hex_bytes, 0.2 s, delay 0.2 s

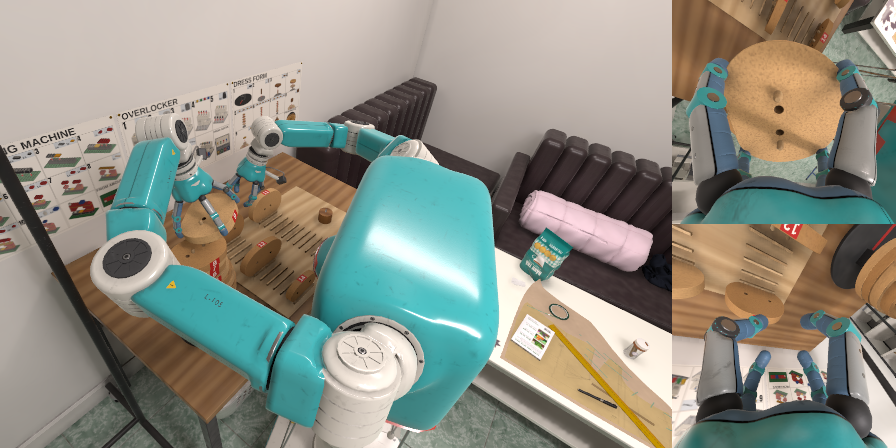R -192 661 854, -32 94 -12, -76 -33 -56, 51, tips 0 -32 123, 32 0 123, 0 33 123, -32 0 123. L -215 546 622, 26 96 10, 71 -27 65, 126, tips 0 71 123, 72 0 122, 0 -71 123, -68 0 124. Base. Camera 917, 9 65 76, 99 -13 0

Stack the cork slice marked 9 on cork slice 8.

70A8399439258209619818008008008008008008008008008008008007D479A8048DA7FD9941AD80080080080080080080D7FA801800800800800800800
